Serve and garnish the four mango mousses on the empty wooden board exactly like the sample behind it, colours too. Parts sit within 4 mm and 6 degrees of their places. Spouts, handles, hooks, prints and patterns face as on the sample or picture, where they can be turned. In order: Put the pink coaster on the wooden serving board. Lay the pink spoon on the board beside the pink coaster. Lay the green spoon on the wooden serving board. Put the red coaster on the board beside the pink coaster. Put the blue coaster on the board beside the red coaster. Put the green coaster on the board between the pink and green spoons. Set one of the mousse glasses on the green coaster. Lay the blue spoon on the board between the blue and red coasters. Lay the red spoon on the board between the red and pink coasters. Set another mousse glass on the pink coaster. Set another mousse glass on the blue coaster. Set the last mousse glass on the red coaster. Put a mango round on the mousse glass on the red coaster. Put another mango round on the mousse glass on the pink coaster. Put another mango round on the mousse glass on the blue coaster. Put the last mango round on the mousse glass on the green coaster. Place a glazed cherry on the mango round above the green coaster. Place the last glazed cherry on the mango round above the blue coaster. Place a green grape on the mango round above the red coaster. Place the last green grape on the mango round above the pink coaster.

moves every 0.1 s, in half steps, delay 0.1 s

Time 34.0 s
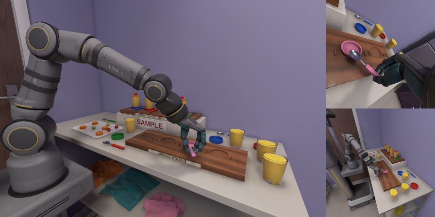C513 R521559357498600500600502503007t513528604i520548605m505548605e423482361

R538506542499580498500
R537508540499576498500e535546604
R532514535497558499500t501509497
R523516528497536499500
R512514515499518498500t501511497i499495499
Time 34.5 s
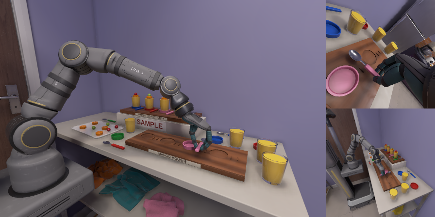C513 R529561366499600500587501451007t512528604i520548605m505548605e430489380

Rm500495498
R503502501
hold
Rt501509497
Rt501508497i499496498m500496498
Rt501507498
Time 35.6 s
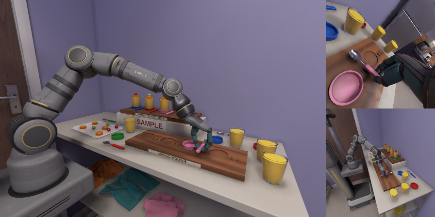C513 R530562367500600500584500446007t513528604i520549605m506548605e432492384

R503516501t501509497
R503518501t500508498i500496499m499496499
R503516501t500506498
R502510499i500497499m499497499
R500506500t500505499
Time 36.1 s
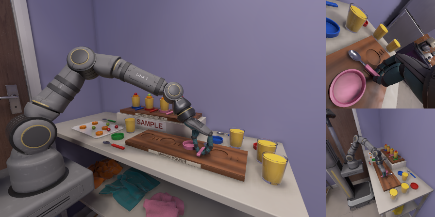C513 R531565367499600500585501447008t513528604i520548606m505548606e433493384

Rt501504499i499498499m500498499
hold
hold
R500498500499500498500t500503499
Rt500501500i500499500m500499500
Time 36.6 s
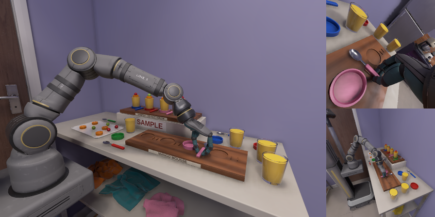C513 R531566367499600500585501447009t513527605i520548605m505548606e433493385

Rt500499500i500501500m500501500
Rt500499500m500502500
Rt500498500i500502500m500502500
Rt500497500i500503500m500503500
R500498500t500495500i500507500m500507500
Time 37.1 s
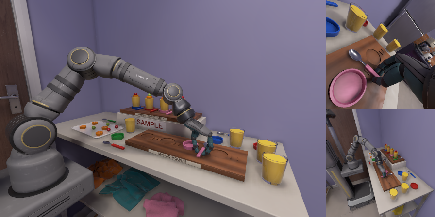C513 R531566367500600500585500447012t513525605i520550606m505550606e433493385

R499492503t500494500i500509500m500509500
R493474509t500496500
R480454522500498500500
R458442543500490500500
R436442565500482500500
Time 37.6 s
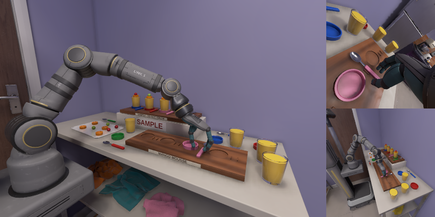C513 R528561370500600500585500448027t512519605i520559606m505559606e431492384

R419452584500474500500
R411464591500470500500
R408474594498468501500
R406482595499466503500
R406486595499464503500
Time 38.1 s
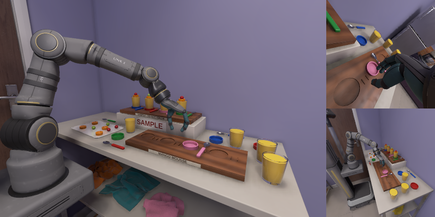C513 R510551388501600500594499467027t512519605i520559606m505559606e413482377

R406488595501460502500
R408488594501458502500
R408486594500458500500
R408484594500456500500
R407482597500456500500
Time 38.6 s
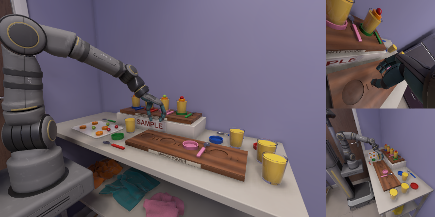C513 R489548410501600500600499497027t512519605i520559606m505559606e410479354

R407484597501456502500
R407486597499456503500
R406486595501454502500
R408484594501454502500e503498514
R408484594501456502500e499498522
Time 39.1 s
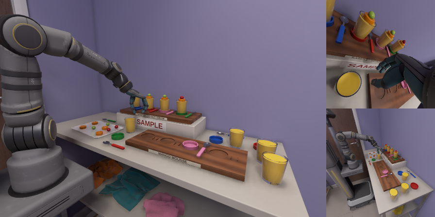C513 R468545431501600500595499532027t512519605i520559606m505559606e411479351

R409486596500456500500
R408486594500458500500
R408486594500458500500
R406486595501460502500
R409490596501462502500
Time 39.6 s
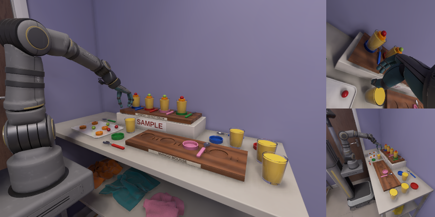C513 R447541452501600499579500561027t512519605i520559606m505559606e408478359

R409500596501464502500
R412516593500466500500
R417544584502470499500
R431570573503474501500
R447594555503482501500
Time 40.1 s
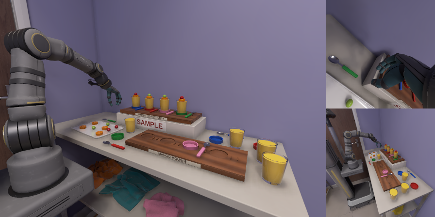C513 R426545473501600499560500580027t512519605i520559606m505559606e397480374

R468606537501490502500e464528560
R483596519
R494572506
R500538500
R504516499
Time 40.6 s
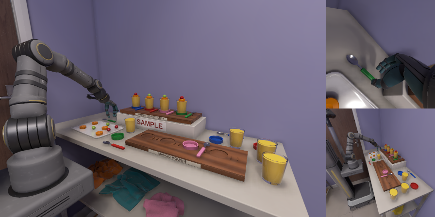C513 R420565480500600499555500584027t512519605i520559606m505559606e390486386

hold
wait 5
R504498499
hold
hold
hold
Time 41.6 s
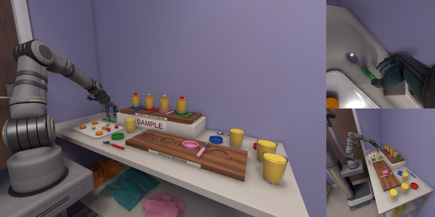C513 R420566479500600500555500584027t512519605i520559606m505559606e390486387

R502506499500498500500t500503500i500499500m500498500
R501514497t500502500i500498500
R501522497
R501526497
R502522499
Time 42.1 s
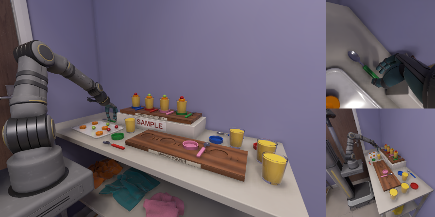C513 R420569479500600500554500584024t513521605i520558606m505558606e390487388

R502516499
R503508501
hold
Rt500501500m500500499
R502504499
hold
Rt500504500i500496500m500497500
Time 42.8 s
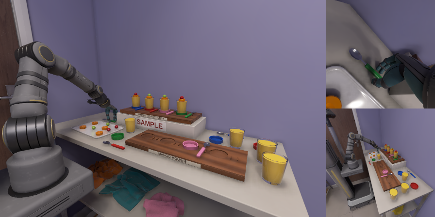C513 R420571479500600500554500584023t512521605i520557606m505557605e390488389

R502504499503500501500t500506500i500494500m500496501
hold
Rt500507499i500494499m500495500
Rt501504499i500499499m500499499
Rt501508498i500497499m500497499
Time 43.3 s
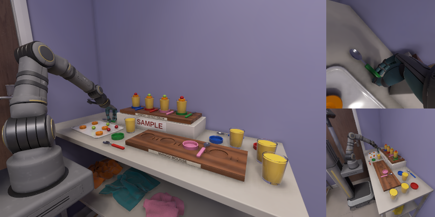C513 R420571479499600501554500584014t512525605i520551605m505552605e390487389

Rt501511497i500496499m500496498
R503502501t501513496i499495499m500495498
R503494501t501510497i499495499
R504468499
R505436496i499495498
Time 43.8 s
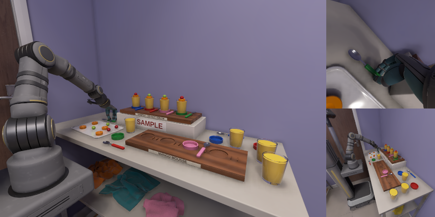C513 R420571479500600501554500584008t512529604i520550605m505550604e390487389

R511396490i499494498
R521368482
R540356464498508501500
R557364446498516501500
R580394425498524501500
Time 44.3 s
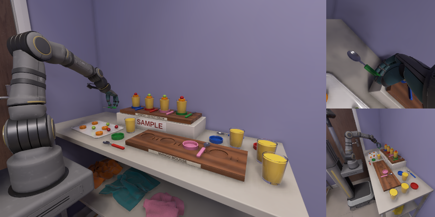C513 R425545475500600501556500583008t512529604i519549605m505550604e395482378

R599426408500530500500
R613464394500534500500
R619492388500538500500
R619508388498540501500
R619514388497542499500
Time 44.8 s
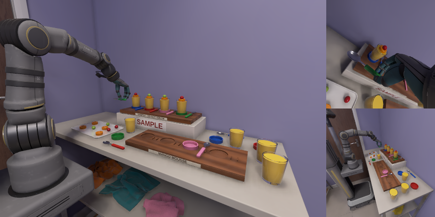C513 R447533453499600501574500567008t512529604i519549605m505550604e407478360

R619516388497544499500e524506447
R619516388497546499500e518506455
R619516388500546500500
R619516388500546500500
R619514388500548500500
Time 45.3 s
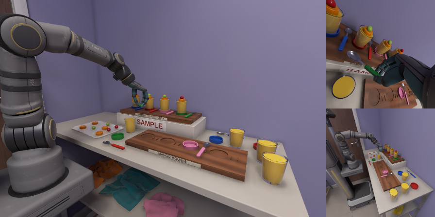C513 R474537428500600501593500538008t512529604i519549605m505550604e413480348

R619514388498548501500
R620516390498548501500e491494548
R616518391498546501500
R607510401499542498500e474502641
R600502410499538496500e488516651
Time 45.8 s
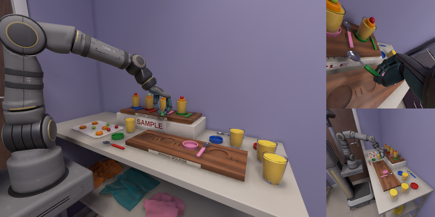C513 R500541403498600501600502502008t512529604i519549605m505550604e411479355

R598506412499536496500e526528627
R608514404499538498500
R615516393499540498500
R619516388499540498500
R619520388499538498500
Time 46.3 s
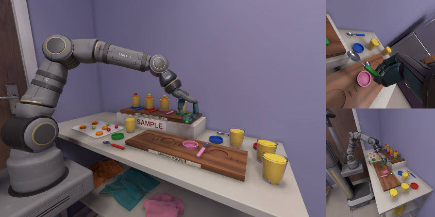C513 R524543381499600500596501472008t512529604i519549605m505550604e418485381

R617530388500536500500
R611546395500532500500
R596570406499526498500
R575582429499518498500
R544576457
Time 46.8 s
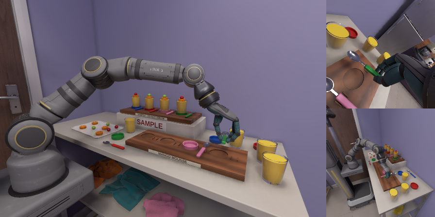C513 R548553358499600500586501450008t512529604i519549605m505550604e445501382

R520556480499504498500
R507530495
Rt503509498
hold
hold
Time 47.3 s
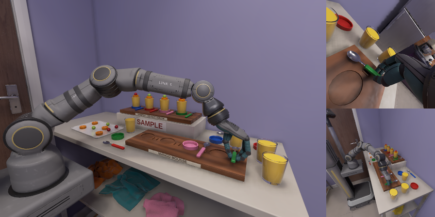C513 R552563354499600500585501447008t513529604i519549605m505550604e452508380

hold
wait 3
R498498501
hold
hold
Rt501509497i499494498
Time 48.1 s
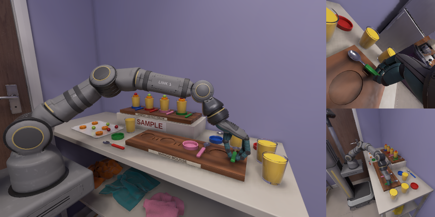C513 R552563354500600500585500447008t513529604i519549605m505550604e452508380

hold
hold
R500504500500502500500
R500508500499504498500
R500512500
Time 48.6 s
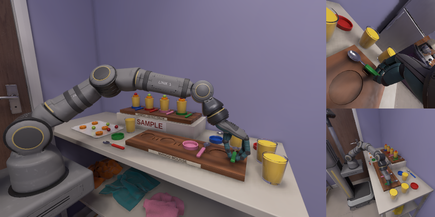C513 R552563354500600500585500447008t513529604i519549605m505550604e452508380

R500514500
R500512500
R501508502
R501504502
hold
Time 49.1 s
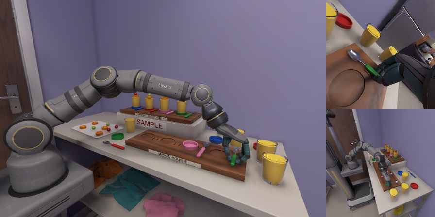C513 R552566354500600500584500446008t513529604i519549605m505550604e452509381

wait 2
Rt500505499i500497499m500499500
Rt501500500i500499500m500499500
Rt500499500i500501500m500501500
Rt500499500i500502500m500502500
Rt500498500i500503500m500503500
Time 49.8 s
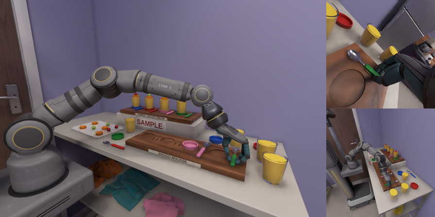C513 R552566354500600500584500446010t513528605i520550605m506550605e452509381

Rt500497500i500503500m500503500
Rt500491500i500509500m500509500
R498496501t500486500i500514500m500514500
R497482499t500483500i500518500m500518501
R495464493t500481500i500519500m500519501
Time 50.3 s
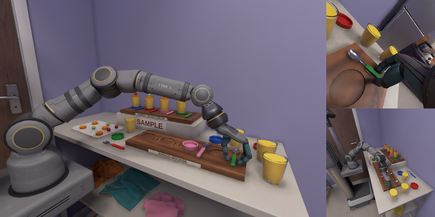C513 R552566354500600500584500446026t513520605i520559605m506559605e452509381

R488444479t500482500i500517500m500518500
R478432463i500512500m500511500
R467434450503502501500
R463442443
R468458452t500499500
